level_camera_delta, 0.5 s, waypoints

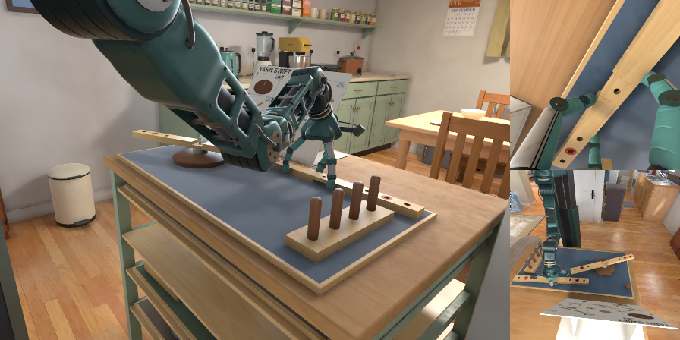R 172 303 846, 0 100 0, -72 0 -70, 95, tips 0 -6 150, 70 40 151, -70 40 151. Base. Camera 332, 1 34 94, 100 -4 0

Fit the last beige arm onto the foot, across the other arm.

R502493507502500498485t500521485i484491504m515491504 B500500500
